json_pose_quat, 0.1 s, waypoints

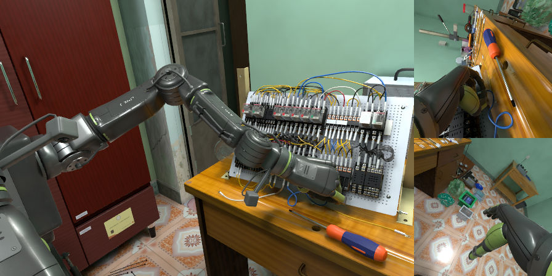R 522 32 165, 0 0 -100, 100 0 0, 96, tips 15 -12 123, 21 106 124, 4 106 125, -13 107 122, -28 104 102. L 560 580 20, 9 63 -77, -99 -3 -14, 0, tips 20 -38 107, 21 -52 108, 7 -45 62, -10 -43 56, -22 -42 51. Camera 767 28 425, -68 63 -38, 71 69 -12
{"right": {"position": [0.522, 0.032, 0.165], "rotation": [0.000, -0.708, -0.707, 0.001], "gripper": 0.096, "thumb": [0.015, -0.012, 0.123], "index": [0.021, 0.106, 0.124], "middle": [0.004, 0.106, 0.125], "ring": [-0.013, 0.107, 0.122], "little": [-0.028, 0.104, 0.102]}, "left": {"position": [0.560, 0.580, 0.020], "rotation": [0.276, -0.693, 0.638, 0.191], "gripper": 0.000, "thumb": [0.020, -0.038, 0.107], "index": [0.021, -0.052, 0.108], "middle": [0.007, -0.045, 0.062], "ring": [-0.010, -0.043, 0.056], "little": [-0.022, -0.042, 0.051]}}

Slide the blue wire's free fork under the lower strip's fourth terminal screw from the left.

{"right": {"position": [0.521, 0.032, 0.166]}, "left": {"position": [0.560, 0.582, 0.019], "rotation": [0.333, -0.669, 0.624, 0.229], "thumb": [0.020, -0.045, 0.102], "index": [0.021, -0.046, 0.104], "ring": [-0.011, -0.042, 0.056]}}
